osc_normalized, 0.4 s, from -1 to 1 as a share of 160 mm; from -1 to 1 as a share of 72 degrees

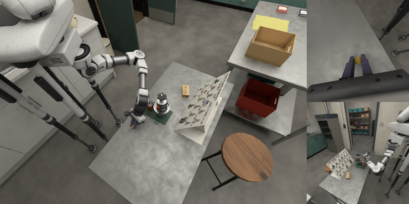R 472 -234 22, -38 -33 -86, -67 74 0, 19. Base. Camera 646 -635 928, -3 54 -84, 100 -2 -5

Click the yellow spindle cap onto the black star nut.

[0.141, 0.147, 0.401, 0.001, -0.001, 0.149, 0.82, 0.000, 0.000, 0.000]
